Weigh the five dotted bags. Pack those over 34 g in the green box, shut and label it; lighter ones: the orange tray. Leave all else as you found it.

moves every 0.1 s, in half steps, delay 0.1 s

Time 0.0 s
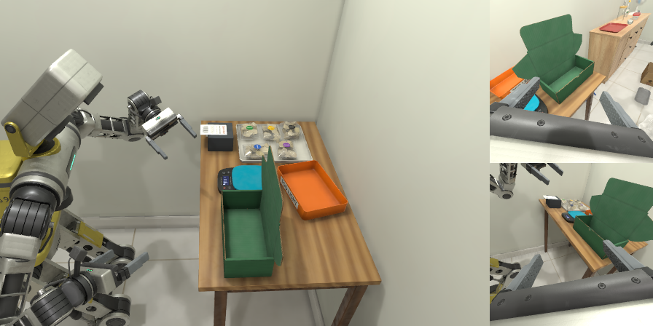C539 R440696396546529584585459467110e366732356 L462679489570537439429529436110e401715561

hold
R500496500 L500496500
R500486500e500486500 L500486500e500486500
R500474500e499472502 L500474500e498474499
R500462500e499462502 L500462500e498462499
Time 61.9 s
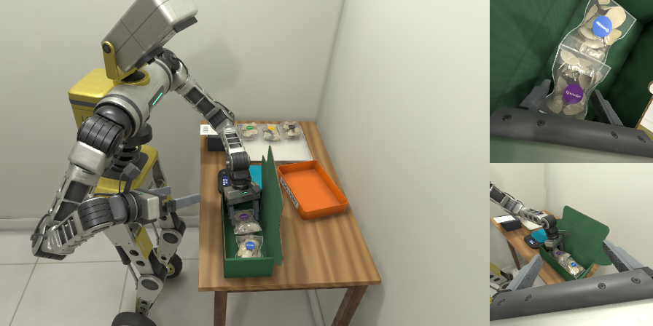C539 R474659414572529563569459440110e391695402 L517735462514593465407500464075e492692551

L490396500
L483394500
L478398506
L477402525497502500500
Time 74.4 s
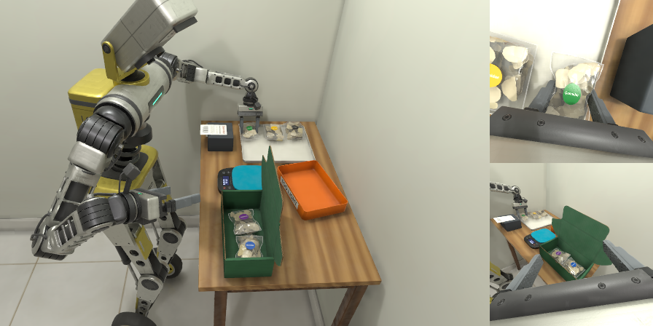C539 R474659414572529563569459440110e391695402 L523739601503595470401500489058e450674614

Le495538476
Le496554465
Le501560456
Le504558451
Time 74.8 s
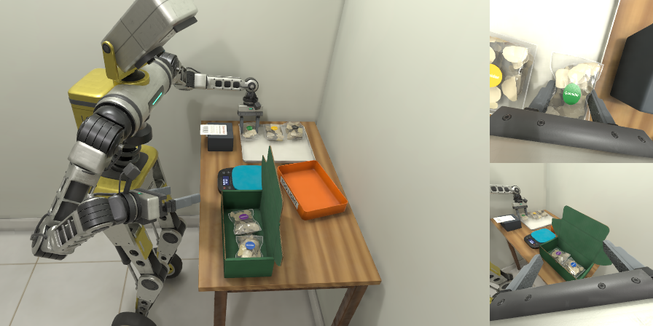C539 R474659414572529563569459440110e391695402 L523739601503595470401500490058e450681610

Le510554450
Le514550448
Le518546446
Le515532456
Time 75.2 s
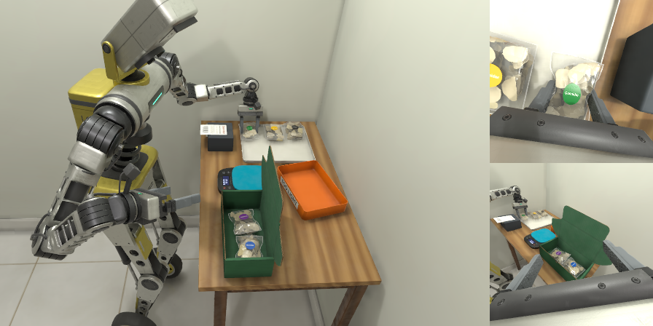C539 R474659414572529563569459440110e391695402 L523739601503595470401500490058e452692599

hold
hold
hold
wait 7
L500470500e496488519
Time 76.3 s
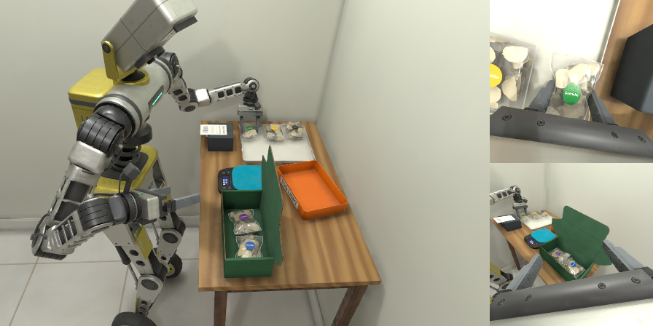C539 R474659414572529563569459440110e390695403 L523739601503595470401500490058e454696594

L500436500e492470541
L500412493503498500500e491454553
L504406478503496500500e495446554
L507418450506494502500e501446548
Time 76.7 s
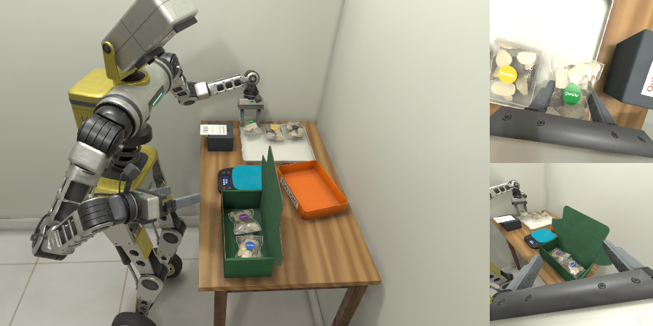C539 R474658414572529563569459440110e391695402 L523727600504596471401500489058e452691601

L509434424510492503500e509446542
L509446410510490503500e523442537
L510452406510488503500e537438530
L510456403510488503500e553440519
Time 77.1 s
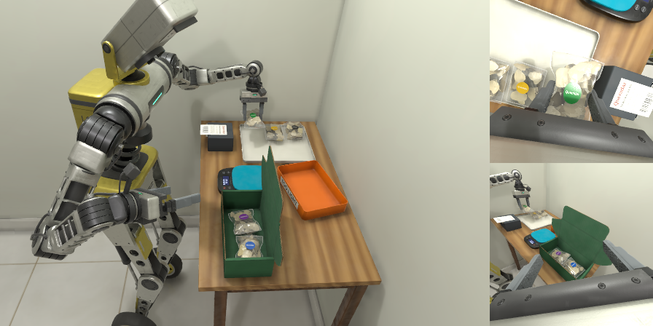C539 R474659414572529563569459440110e391695402 L525711586503598478401500483058e455678611

L510458403510488503500e566452504
L510462403510486503500e576474484
L508468402510484503500e579490467
L501484398506482499500e570494462
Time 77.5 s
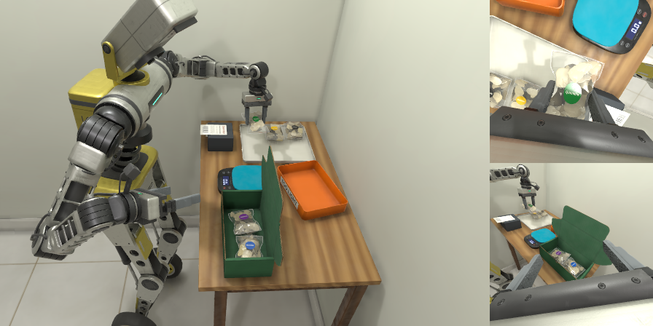C539 R474659414572529563569459440110e391695402 L526703564502599487404499474058e469668612

L491504401500480497500e550498470
L487532406488478493500e521510481
L489554410477478491500e497526488
L493562408472478487500e485544484
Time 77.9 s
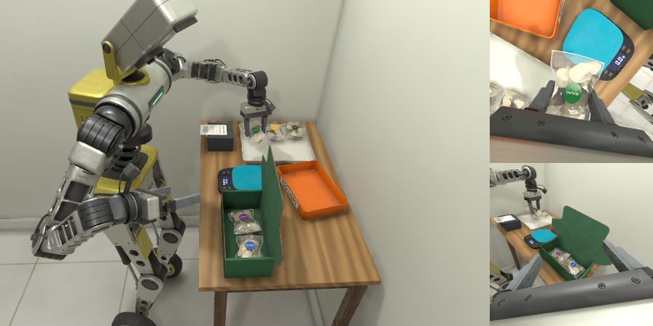C539 R474659414572529563569459440110e391695402 L525704543506599488408501460058e480669605

L501562408472480484500e482554477
L503568418474484485500e476556475
L504572434478488486500
L501564458487492490500
